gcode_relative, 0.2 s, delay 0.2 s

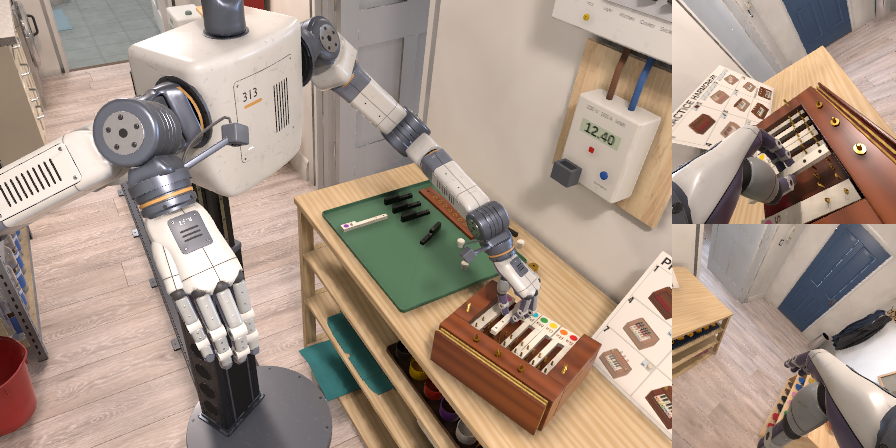R 390 -410 577, 0 0 -100, 94 -34 0, 96, tips 15 -12 123, 21 106 124, 4 106 125, -13 107 122, -28 104 102. L 602 230 130, 4 -4 -100, -98 19 -5, 7, tips 15 -34 124, 24 -56 125, 6 -57 125, -10 -43 56, -22 -42 51. Base. Camera 741 -711 1056, -43 66 -61, 84 55 0

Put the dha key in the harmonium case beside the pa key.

T2 G91 G1 X-0.2 Y-0.9 Z-4.3 A0.0 B0.0 C0.0 S0.0
